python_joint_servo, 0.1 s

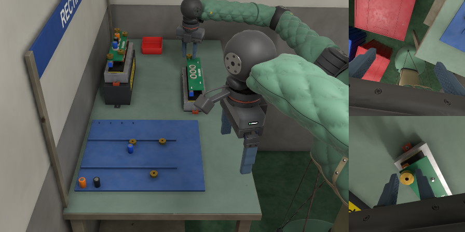R joints 118 101 -102 121 -87 105 -38, 484 -648 119, 0 0 -100, -86 51 0, 32. L joints 135 50 -104 114 -56 98 -118, 607 208 368, 0 0 -100, 0 -100 0, 110. Torso joints 505. Base. Camera 853 729 876, -17 -77 -61, -98 21 2
right.servo_j([2.055, 1.761, -1.786, 2.105, -1.520, 1.835, -0.671])
right.gripper.move(0.032)
left.servo_j([2.351, 0.869, -1.822, 1.983, -0.981, 1.703, -2.052])
left.gripper.move(0.110)
torso.move(0.505)
base.move(0.000, 0.000, 0.000)

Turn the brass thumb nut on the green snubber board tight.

right.servo_j([2.112, 1.767, -1.846, 2.106, -1.530, 1.839, -1.158])
left.servo_j([2.346, 0.873, -1.826, 1.991, -0.987, 1.695, -2.049])
torso.move(0.511)
